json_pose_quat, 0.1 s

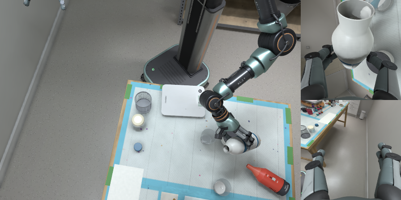R 635 -262 1141, 57 68 -46, 82 -52 24, 126, tips 0 -75 146, 12 74 147, -12 74 147. L 303 685 996, -17 79 -58, 27 -53 -80, 60, tips 0 40 145, 12 -36 146, -12 -37 147. Camera 720 637 1979, -22 -30 -93, -81 58 0
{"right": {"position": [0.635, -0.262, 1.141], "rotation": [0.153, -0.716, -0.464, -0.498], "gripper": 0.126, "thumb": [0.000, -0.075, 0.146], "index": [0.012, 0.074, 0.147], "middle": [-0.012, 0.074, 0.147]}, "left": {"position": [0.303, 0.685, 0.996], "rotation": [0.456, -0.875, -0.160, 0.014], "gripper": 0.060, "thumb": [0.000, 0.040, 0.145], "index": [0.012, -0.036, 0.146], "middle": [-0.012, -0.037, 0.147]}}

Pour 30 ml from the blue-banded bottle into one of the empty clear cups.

{"right": {"position": [0.635, -0.263, 1.141], "rotation": [0.153, -0.716, -0.464, -0.499]}, "left": {"position": [0.282, 0.635, 0.982], "rotation": [0.453, -0.858, -0.238, 0.055], "gripper": 0.045, "thumb": [0.000, 0.014, 0.140], "index": [0.012, -0.016, 0.142], "middle": [-0.012, -0.019, 0.143]}}
